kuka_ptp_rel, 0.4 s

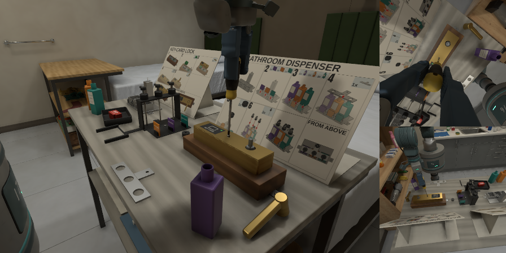R joints 11 36 92 0 51 -111, 612 -116 257, 0 -1 -100, -99 -17 0, 31. Torso joints 262. Camera 195 -447 357, 60 69 -40, 75 -66 -2

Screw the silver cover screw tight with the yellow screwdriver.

PTP_REL {A1 -0.05, A2 -0.74, A3 -0.49, A4 0.01, A5 1.22, A6 0.04}
GRIP(21.3)
